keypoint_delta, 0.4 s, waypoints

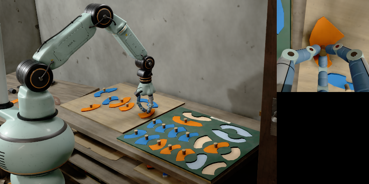R -2 775 1769, 0 100 0, -47 0 88, 12, tips 0 -14 147, 12 7 146, -12 7 147. Base. Camera 817, -2 36 93, 100 6 0

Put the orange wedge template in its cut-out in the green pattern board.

R522463471490500509509500492t500507496i491495495m510494494 B500501500
